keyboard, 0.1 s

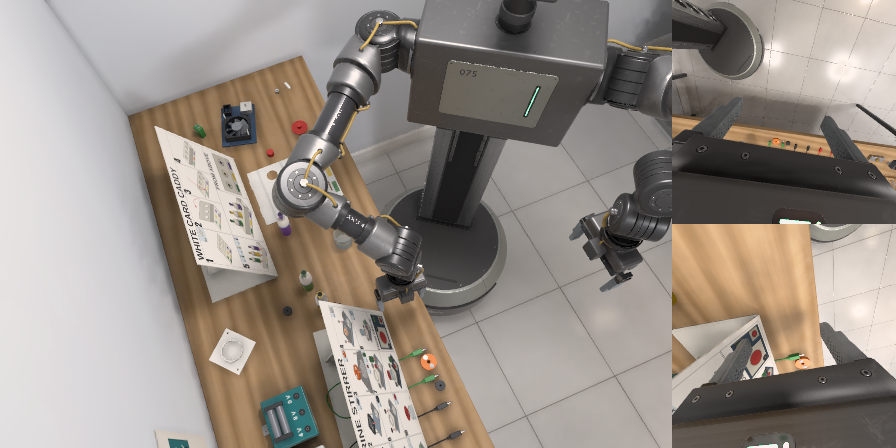R 88 1244 360, 5 99 -12, 95 0 33, 95. L 465 1011 368, 0 100 0, 33 0 -95, 110. Base. Camera 1338, -5 91 42, 100 6 0

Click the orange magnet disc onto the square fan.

R> d10 f2 s21
